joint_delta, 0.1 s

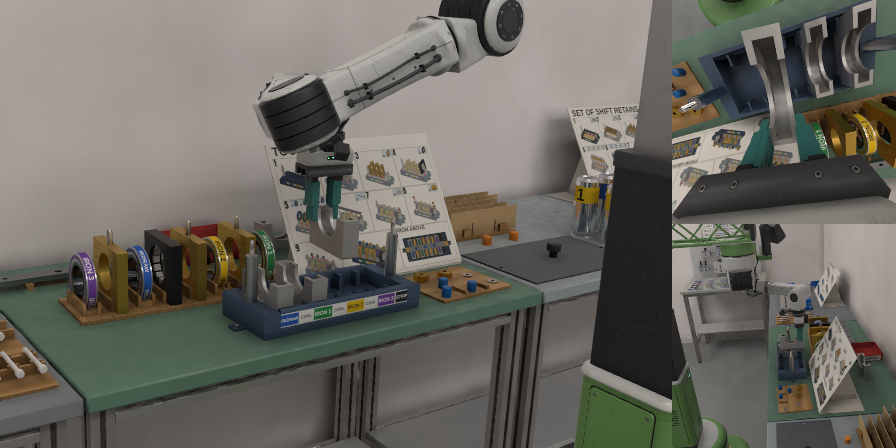R joints -96 69 105 130 -64 -92 -32, 578 123 171, 1 0 -100, 9 100 0, 32. Torso joints 587. Base. Camera -753 1068 584, 78 -57 -26, -58 -81 5

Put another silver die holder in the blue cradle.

R468481545479540522487468
